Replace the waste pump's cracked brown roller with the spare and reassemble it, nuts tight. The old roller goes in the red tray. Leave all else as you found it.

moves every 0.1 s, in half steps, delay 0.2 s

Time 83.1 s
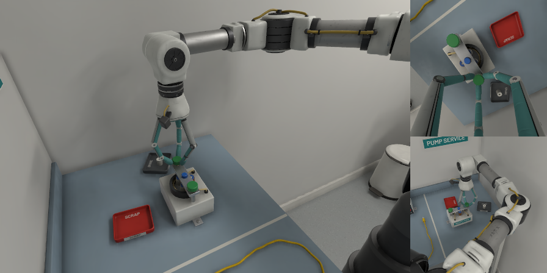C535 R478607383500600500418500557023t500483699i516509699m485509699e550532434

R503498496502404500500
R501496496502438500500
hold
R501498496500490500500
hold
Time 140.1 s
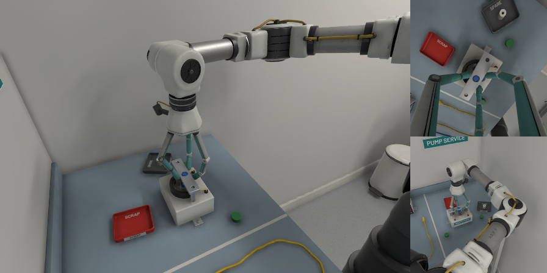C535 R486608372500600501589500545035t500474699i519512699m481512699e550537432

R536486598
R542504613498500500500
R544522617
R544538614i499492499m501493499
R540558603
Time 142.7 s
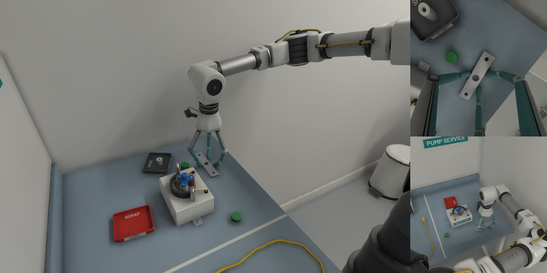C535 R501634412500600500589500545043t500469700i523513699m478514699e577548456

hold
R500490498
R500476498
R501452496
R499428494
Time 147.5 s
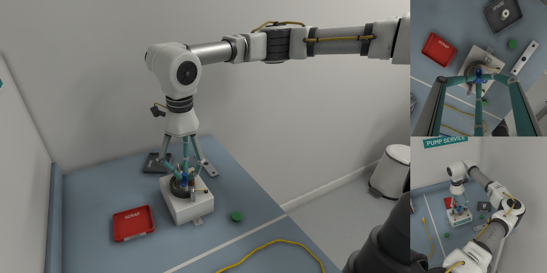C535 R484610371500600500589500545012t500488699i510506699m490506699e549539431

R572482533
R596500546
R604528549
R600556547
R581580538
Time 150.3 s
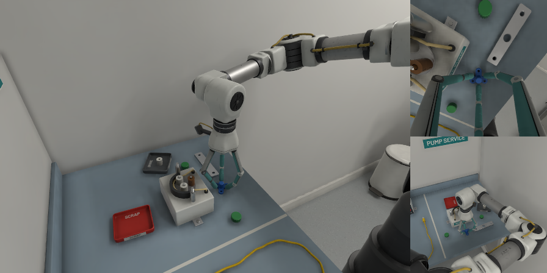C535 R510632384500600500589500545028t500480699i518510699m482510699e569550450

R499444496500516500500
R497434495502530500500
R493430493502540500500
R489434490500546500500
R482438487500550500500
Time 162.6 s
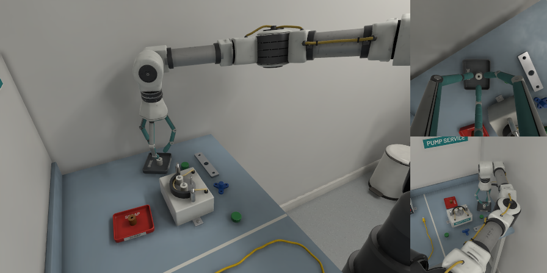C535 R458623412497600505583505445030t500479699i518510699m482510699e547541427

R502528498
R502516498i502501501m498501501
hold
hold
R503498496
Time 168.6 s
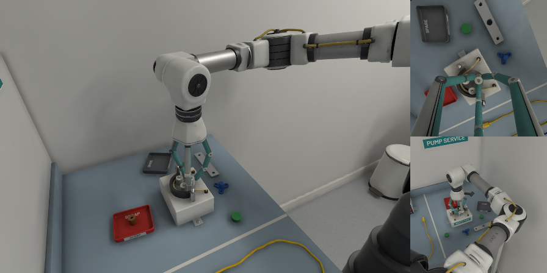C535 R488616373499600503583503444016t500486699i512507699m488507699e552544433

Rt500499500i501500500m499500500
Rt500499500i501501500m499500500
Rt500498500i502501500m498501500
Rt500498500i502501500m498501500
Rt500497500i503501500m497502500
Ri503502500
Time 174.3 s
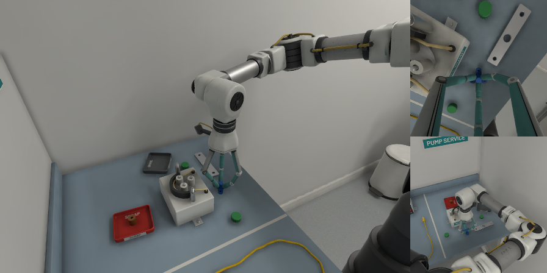C535 R510632384500600500590500544012t500487699i511506699m490506699e569550450

R497436495
R489412490
R472398482
R452392471
R427408459500500498500
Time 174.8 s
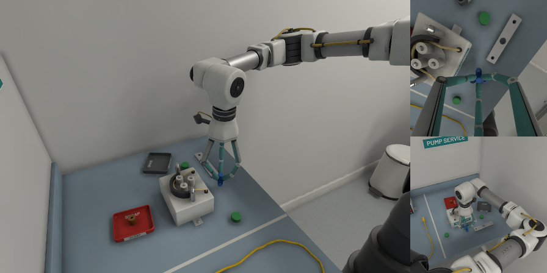C535 R509621384499600500590501544012t500488699i511506699m490506699e568546450

R408430448
R401460443
R405482446
R427502457
R451514473
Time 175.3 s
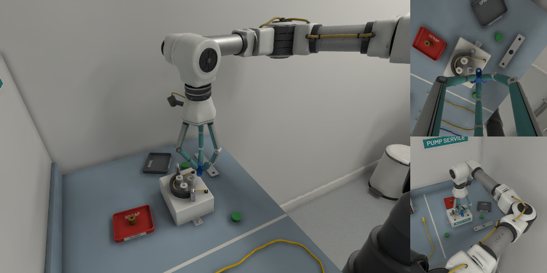C535 R492605375501600500590499544012t500488699i511506699m490506699e555538440

R478516487
hold
R500502498
hold
hold
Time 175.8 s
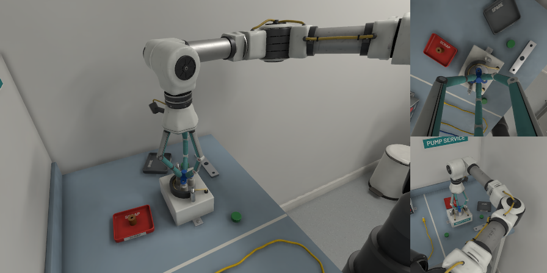C535 R484608371500600500590500544012t500488699i511506699m490506699e549538431

R503500496500498502500
R503500496500496502500
R503504496
R501508496
R501512496502498500500
R501512496
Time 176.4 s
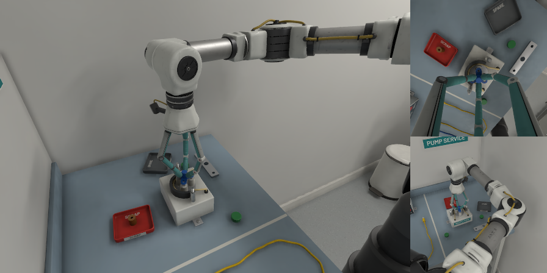C535 R484608371499600500589501546012t500488699i511506699m490506699e549538431

R502510498
hold
hold
hold
hold
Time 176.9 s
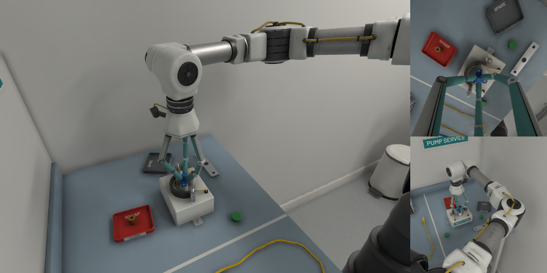C535 R484610370499600500589500546012t500488699i511506699m490506699e549539431

Rt500503499i495497498m505497498
Rt500499500i500500501m500500501
Ri501500500m499501500
Rt500499500i502501500m499501500
Rt500498500m498501499
Rt500497500i502501500m498501500
R501496496t500491500i507504500m492504500
Rt500486500i512507500m488507500
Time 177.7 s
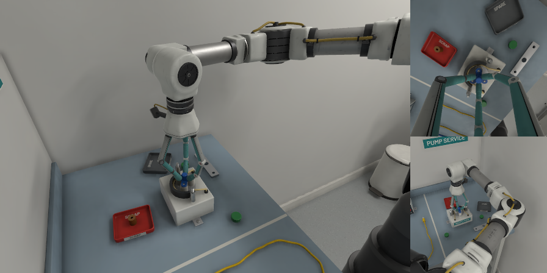C535 R484611371499600500589500546017t500485699i513508699m488507699e549539431

Rt500483500i515509500m484509500
Ri511506500
hold
hold
R502490498i501501500
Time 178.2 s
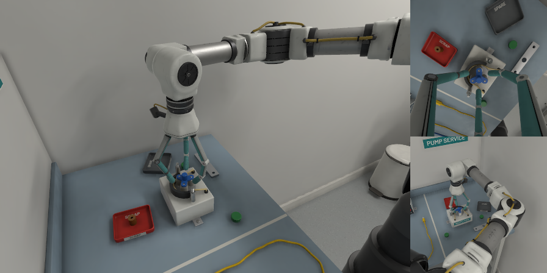C535 R484610370499600500589500546056t500465699i529517699m471517699e549539431

R502476498
R503462505
R508456515
R517462539
R528474569
R539486595
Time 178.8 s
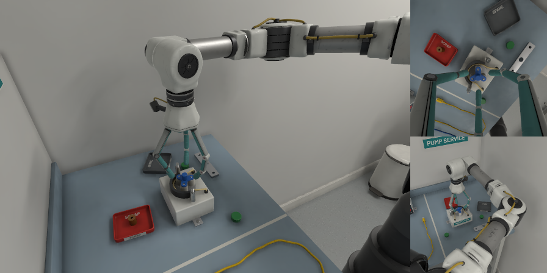C535 R484606371499600500589500546058t500465699i530518699m470518699e550537432

R545496610
R546508614
R546520614
R543538607
R539560597
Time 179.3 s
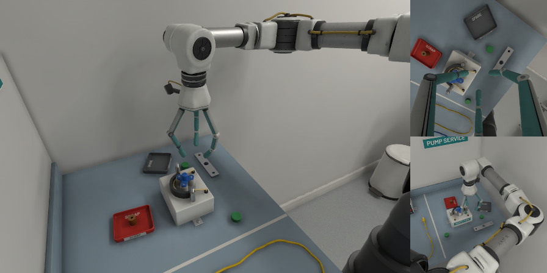C535 R491603388499600500589501546058t500465699i530518699m470518699e561535447

R531578577
R523590552
R514582530
R506566513
R504542503
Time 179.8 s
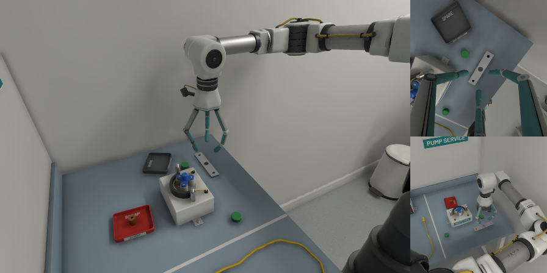C535 R499616410499600500589501546058t500465699i530518699m470518699e575541457

R500520498
hold
R501500496
hold
hold
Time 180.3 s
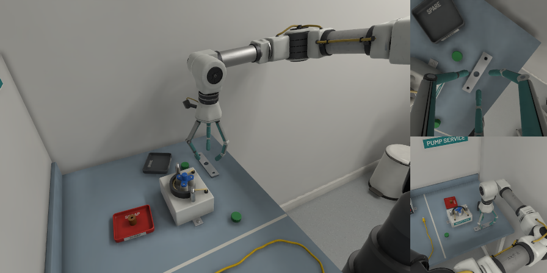C535 R500626412499600500589500546058t500465699i530518699m470518699e577545457

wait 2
R503508496500502500500
R503522496
R503534496
R500538498
R500534498
R500528498500500498500
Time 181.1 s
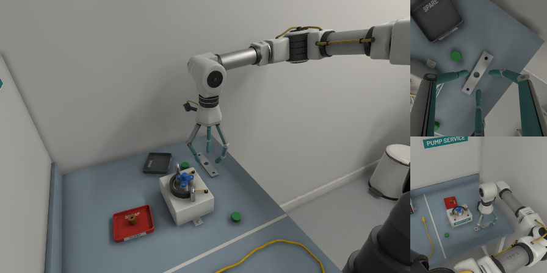C535 R500628412500600500589500546058t500465699i530518699m470518699e577546457

hold
R501506496
hold
hold
Rt500505501i496497501m504498501
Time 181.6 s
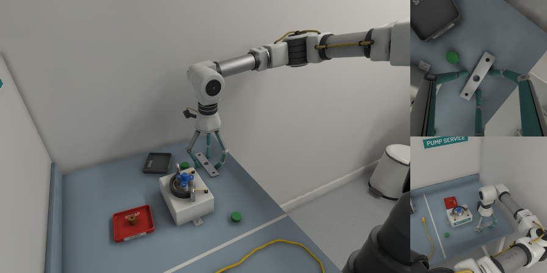C535 R500634412500600500589500546058t500465699i530518699m470518699e576549456

Rt500510501i491494501m509495501
Rt500511500i490494500m510494500
R502502498t500503499i497498499m503498499
Rt500506498i493496498m507496498
Rt500509497i490494497m509494497
Rt500509498i491494498
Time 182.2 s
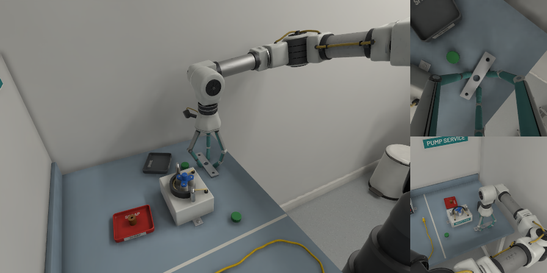C535 R500634412500600500589500546041t500473700i523514700m477514699e576549456

R502498498i495494498m505494498
R502490498i498494499m503493499
R502474498i498493499
R499446496
R497414490
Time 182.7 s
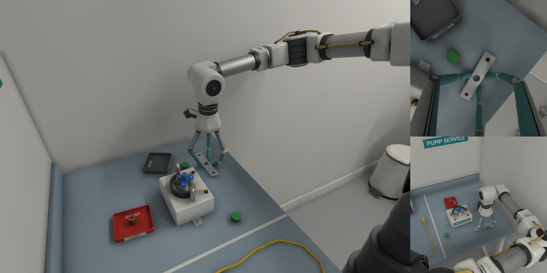C535 R500634412500600500589500546034t500474699i518513698m482513698e576549456

R492392475t500509498i499493499m501493499
R487382454
R476388428500502500500
R469404405
R462426385
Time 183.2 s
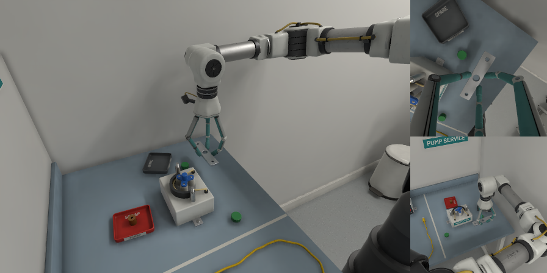C535 R499618409500600500589500545035t500473699i519512698m482512698e574542456

R458450375i500493499m500492499
R458468373
R459486377
R467500396
R476514426
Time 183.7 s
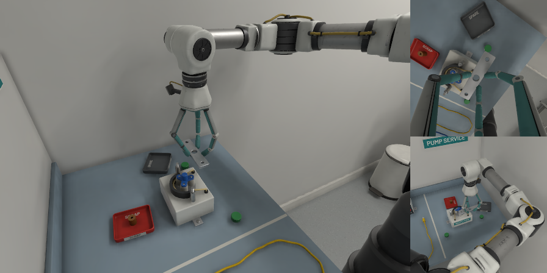C535 R491603386500600500589500545035t500473699i519511698m481511698e558536443

R486516456
hold
R499502492
hold
hold
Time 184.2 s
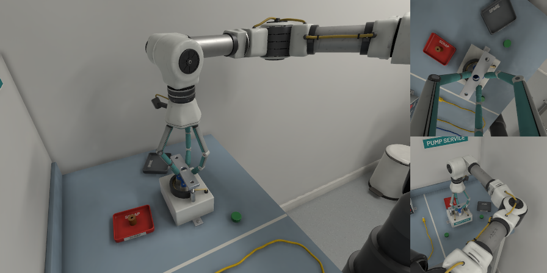C535 R485605372501600500589499545035t500473699i519511698m481511698e550537432

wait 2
R503500496
R503502496500500502500
R503506496
R503508496
R502510498
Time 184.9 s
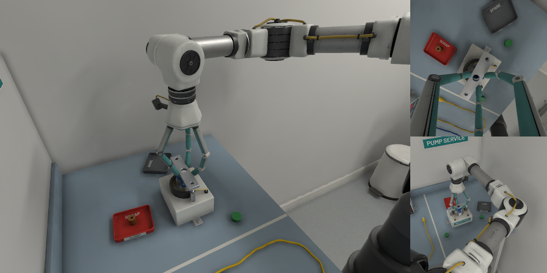C535 R485606371500600500589500545035t500473699i519511698m481511698e550537432

R502512498
R502512498
R500512498
R501510496
R501510496
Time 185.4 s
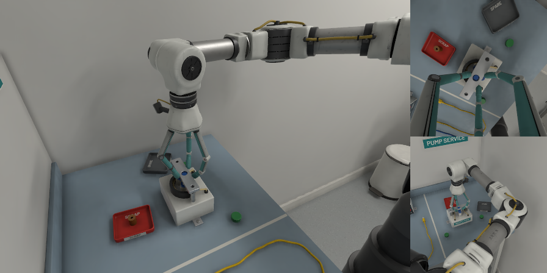C535 R486608371500600500589501545035t500473699i519511698m481511698e550539433

R503510496
R503510496
hold
R500502498
hold
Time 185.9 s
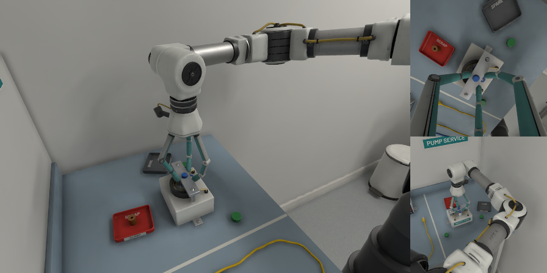C535 R486611371500600500589501545035t500473699i519511698m481511698e551540433

R500500498
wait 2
Rt500505499i500497500m500497500
Rt500501500i500500501m500500501
Rt500499500i501500500m499500500
Rt500498500i502501500m498500500
Rt500498500i503501500m497501500
Rt500498500i503501500m497501500
Rt500495500i507503500m493504500
Rt500497500i507503500m493503500
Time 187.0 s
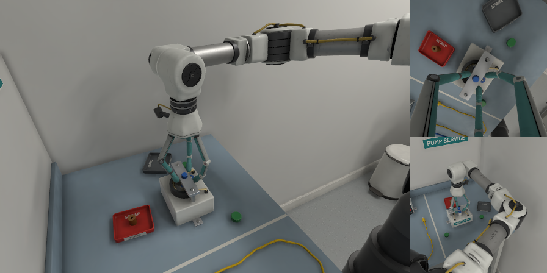C535 R486611371499600500589501545040t500470699i521513699m479513699e551540433

hold
hold
R501488496
R503474496i501501501m499501501
R511460492500496500500
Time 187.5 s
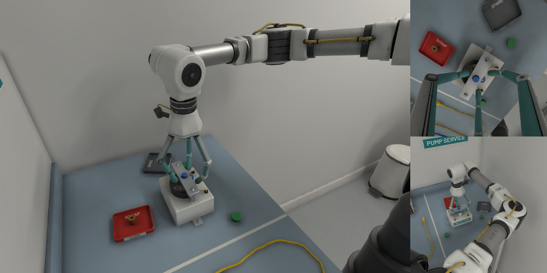C535 R486611371499600500589501545053t500467699i528516699m472516699e551540433

R529458484500488500500
R548464475500476500500
R568478465500464500500
R579490459500456500500
R583500455500454498500
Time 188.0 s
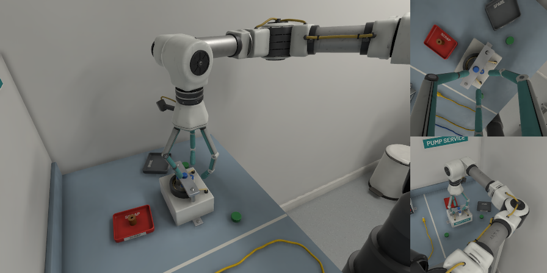C535 R491604369499600500585501552055t500467699i529517700m471517700e551537434

R586510454500454498500
R583520455500454498500
R579532457500454500500
R572546462500454500500
R559558466500454500500
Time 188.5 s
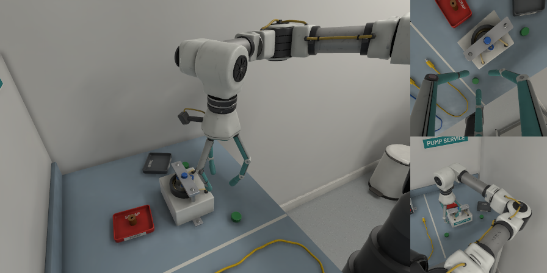C535 R508606360499600500563501577055t500467699i529517700m471517700e553538436

R546572474500456498500
R531574482500464498500
R516564490500476500500
R507544493500488500500
R503524496
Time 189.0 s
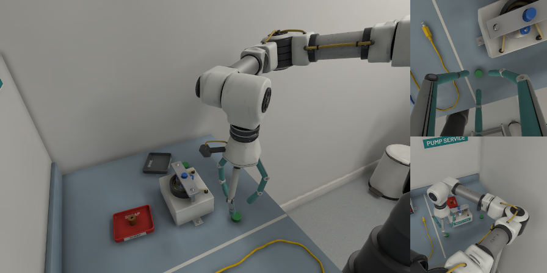C535 R518620354500600500537500593055t500467699i529517700m471517700e554545436

hold
hold
hold
hold
hold
hold
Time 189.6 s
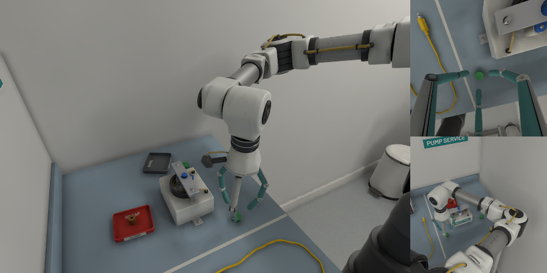C535 R519624354500600500533500594055t500467699i529517700m471517700e555548435

R502506500500488500500t500505500i495497500m505497500
R502514500500474500500
R502520502502464500500t500505500i495497500m505497500
R500522500502460500500t500504499i495497498m505497498
R500524498502464500500t500501500i499499500m501500500
R500526498500472500500
R502526498500484500500
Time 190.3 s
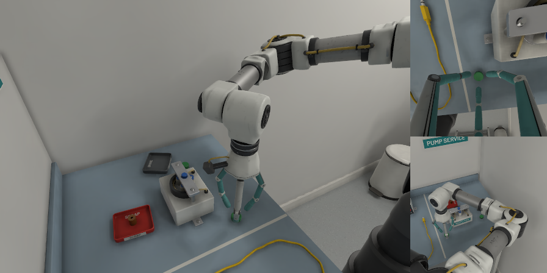C535 R519627355500600500517500599041t500473699i523513699m477513699e555548435

R502524498
R502516498
hold
hold
hold
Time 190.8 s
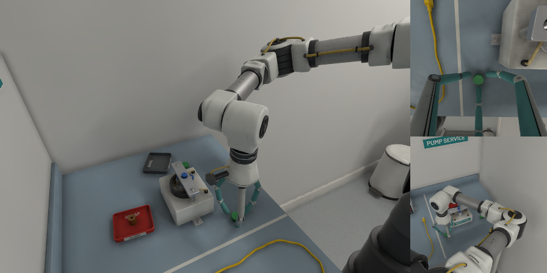C535 R519633355500600500504500600042t500473699i524513700m476514700e555550435

Rt500502500i497499500m503498500
Rt500504500i495497500m505497500
Rt500504500m505497500
Rt500504500i495497500m505497500
Rt500504500i495497500m505497500
Rt500504500i495497500m505497500
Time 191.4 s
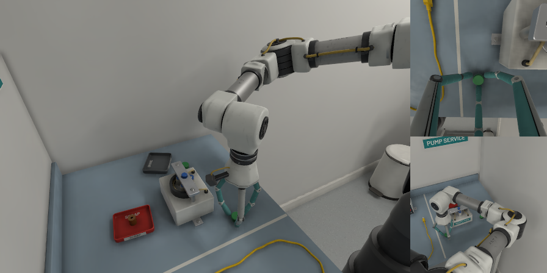C535 R519633355500600500504500600032t500477699i519511700m481511700e555551435

Rt500504500i495497500m505497500
Rt500502499i496498498m504497498
Rt500507498i489494496m511494496
Rt500513496i483490493m517490493
Rt500514496i483490493m518490493
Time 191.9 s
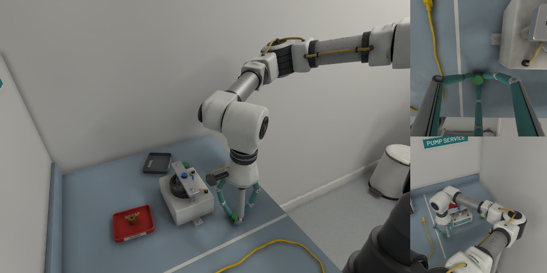C535 R519633355500600500504500600025t500480699i515509700m485509700e555550435

hold
R501494496
R501482496
R500464498500498500500
R498438498500488500500
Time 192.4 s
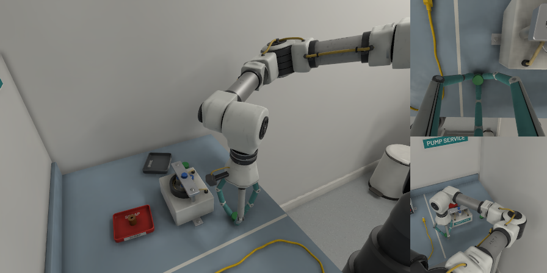C535 R519633355500600500504500600022t500481699i514508699m485508700e555550435

R494418499500476500500
R484404500500466500500
R474400500500460500500
R457406502500456500500
R441416504500454500500
